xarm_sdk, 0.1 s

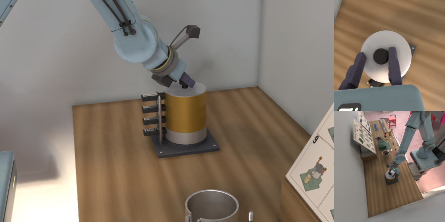R 595 191 160, 64 37 -68, 50 -86 0, 44. Camera 350 -822 552, 17 90 -41, 98 -20 -3
arm.set_servo_cartesian([595.5, 191.4, 160.4, 179.6, -47.3, 30.5])
arm.set_gripper_position(522)

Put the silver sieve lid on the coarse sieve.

arm.set_servo_cartesian([595.4, 191.6, 160.5, 179.7, -47.3, 30.5])
